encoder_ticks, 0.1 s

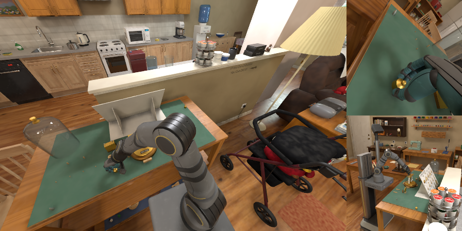R joints -20 24 19 117 53 16 -83, 369 323 27, -1 -1 -100, 34 94 -1, 18, tips 13 23 105, 20 53 106, 6 52 106. Torso joints 532. Base. Camera 17 129 659, 68 -27 -68, -37 -93 0
1818,2323,2265,3374,2647,2225,1107,18,13,23,105,20,53,106,6,52,106,532,0,0,2048

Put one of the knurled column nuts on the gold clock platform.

1814,2322,2260,3371,2642,2229,1114,2,14,32,102,19,50,104,6,50,104,532,0,0,2048
